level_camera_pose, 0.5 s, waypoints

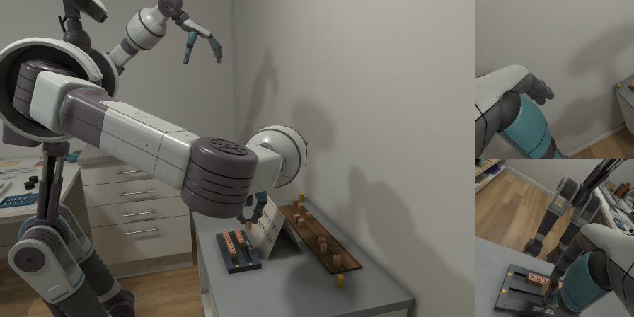R 15 484 950, -3 100 1, -100 -3 1, 4, tips 21 40 153, 24 73 155, 9 56 79. L -152 36 1560, 0 100 0, -97 0 -22, 119, tips 21 14 152, 30 -130 154, 6 -130 154. Base. Camera 619, -1 30 95, 100 3 0
R504621487497600501400497501004t500500500i500500500m500500500 L462509640500600500403500478119t500500500i500500500m500500500 B500500500

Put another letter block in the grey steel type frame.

R499635492496600500401496484000t502511497i502489497
